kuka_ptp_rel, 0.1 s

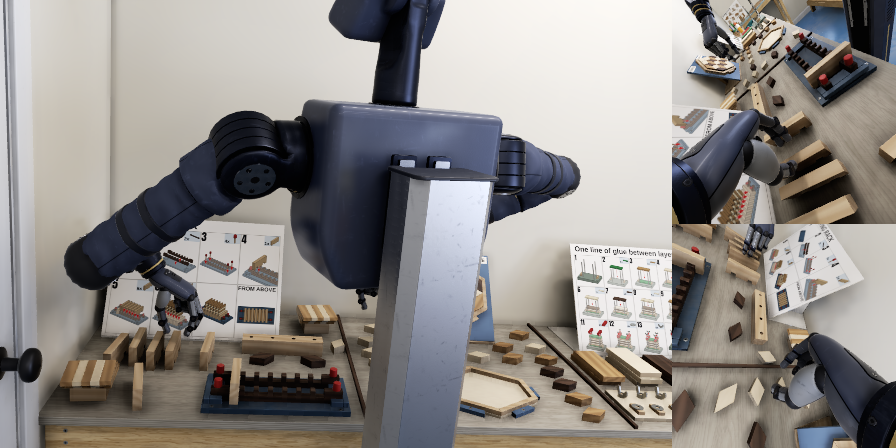R joints 79 66 -119 128 29 -33 49, 390 -186 992, 0 0 -100, 73 68 0, 15, tips 15 26 124, 15 68 126, 6 43 74, -10 40 66, -21 39 59. L joints 34 41 -41 75 89 -85 -93, 476 252 935, -1 -1 -100, 31 95 -1, 29, tips 15 -24 124, 24 -69 125, 6 -69 125, -10 -41 65, -22 -39 59. Torso joints 878. Base. Camera -812 469 1491, 89 -40 -22, -39 -92 9

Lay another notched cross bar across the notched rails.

R: PTP_REL {A1 0.05, A2 -0.09, A3 -0.03, A4 -0.14, A5 0.14, A6 0.06, A7 -0.06}
R: GRIP(14.9)
L: PTP_REL {A1 0.12, A2 -0.26, A3 -0.08, A4 -0.68, A5 -0.08, A6 0.02, A7 -0.41}
L: GRIP(28.8)
